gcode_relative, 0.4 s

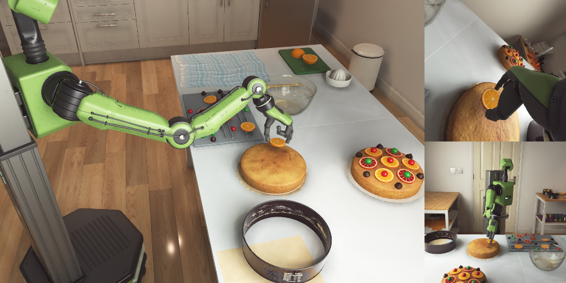R 622 -526 101, -14 -8 -99, 72 -70 -4, 35, tips 15 13 124, 15 83 126, 6 43 69, -10 41 61. Base. Camera -259 -1182 907, 52 60 -61, 75 -66 0

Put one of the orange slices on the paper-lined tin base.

G91 G1 X-3.4 Y-67.2 Z-4.8 A6.5 B-2.5 C-10.8 S20.0
